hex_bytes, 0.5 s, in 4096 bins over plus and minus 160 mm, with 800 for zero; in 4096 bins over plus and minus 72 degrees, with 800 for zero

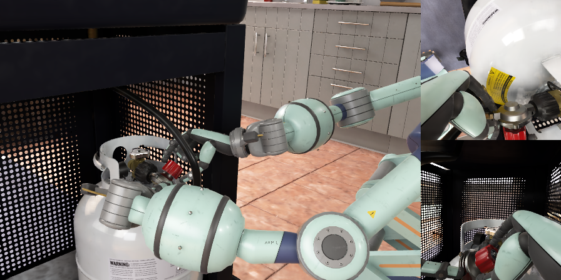R -66 349 825, -68 70 -20, -64 -45 62, 32, tips 15 14 124, 15 79 125, 6 43 74, -10 40 66. L -74 379 773, 28 -16 95, -15 -98 -12, 11, tips 15 -36 124, 21 -62 125, 3 -61 126, -13 -57 122. Camera 922, 1 32 95, 100 -3 0

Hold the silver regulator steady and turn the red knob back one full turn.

8018048057FF80E829BF87FA85A8008017A6800800800800800800800800800800800800800FF0800800800800800800800800800800800800
